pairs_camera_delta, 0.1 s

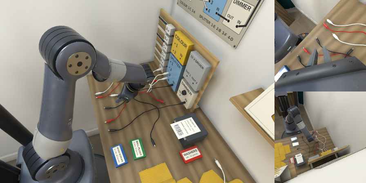R -93 36 792, -55 47 69, 20 -73 65, 20. Base. Camera 719, 2 -65 -76

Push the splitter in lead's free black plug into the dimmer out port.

position x=-36 y=+22 z=+29 rotation rx=+0.6 ry=-8.5 rz=-7.0 | base forward=+0 left=+0 turn_left=+0.0
